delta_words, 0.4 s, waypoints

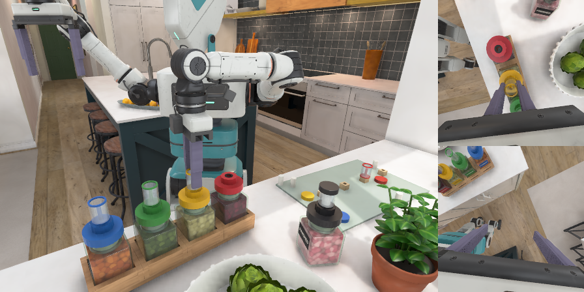R -454 92 756, 0 100 0, -100 0 6, 128. L -61 313 541, -1 100 -1, 41 0 -91, 31. Base. Camera 500, 0 39 92, 100 0 0

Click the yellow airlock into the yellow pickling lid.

R near 2 tipaway 0 L right 1 down 1 tipaway 0 open 15 B500500500
